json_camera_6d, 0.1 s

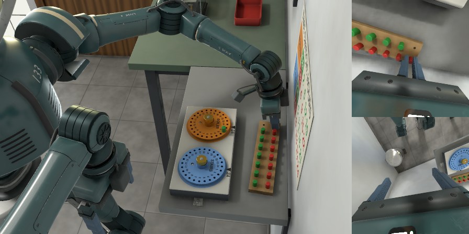R -116 160 749, 9 69 72, 36 -70 62, 110. L 281 17 1139, 28 69 67, 18 -72 67, 11. Base. Camera 885, -9 -69 -72
{"right": {"position": [-0.116, 0.160, 0.749], "rotation": [-0.929, -0.199, 0.312, 0.358, -0.697, 0.622], "gripper": 0.110}, "left": {"position": [0.281, 0.017, 1.139], "rotation": [-0.944, 0.065, 0.323, 0.178, -0.723, 0.668], "gripper": 0.011}, "base": [0.000, 0.000, 0.000]}

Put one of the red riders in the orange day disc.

{"right": {"position": [-0.116, 0.161, 0.749], "rotation": [-0.929, -0.199, 0.312, 0.358, -0.697, 0.622], "gripper": 0.110}, "left": {"position": [0.281, 0.011, 1.133], "rotation": [-0.944, 0.066, 0.324, 0.179, -0.723, 0.668], "gripper": 0.007}, "base": [0.000, 0.000, 0.000]}
